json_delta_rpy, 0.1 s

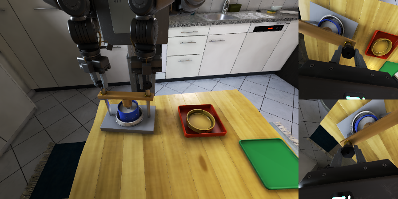R 403 -127 999, 0 0 -100, 35 93 0, 36. L 417 73 998, 0 0 -100, -7 100 0, 37. Base. Camera 871 104 1324, -75 -4 -66, -3 100 -3

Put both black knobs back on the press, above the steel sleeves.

{"right": {"position": {"x": 0.0, "y": -0.4, "z": -0.2}, "rotation": {"roll": 0.0, "pitch": 0.0, "yaw": -11.7}, "grip": 0.27}, "left": {"rotation": {"roll": 0.0, "pitch": 0.0, "yaw": -11.9}, "grip": 0.28}}
